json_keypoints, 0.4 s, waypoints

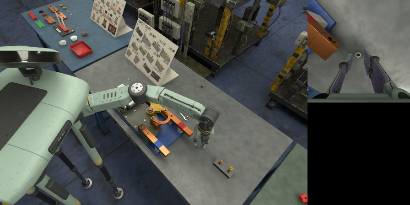R 302 -672 37, 0 0 -100, 27 -96 0, 31. Base. Camera -237 -572 1005, 60 17 -79, 28 -96 0
{"arm": {"points": [302.0, -671.4, 156.8, 295.1, -646.9, 36.7, 308.8, -696.3, 36.8]}, "base": [0.0, 0.0, 0.000]}

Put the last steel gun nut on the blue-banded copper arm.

{"arm": {"points": [301.5, -670.6, 139.7, 298.7, -645.2, 19.7, 304.2, -696.2, 19.7]}, "base": [-0.1, -0.1, 0.000]}
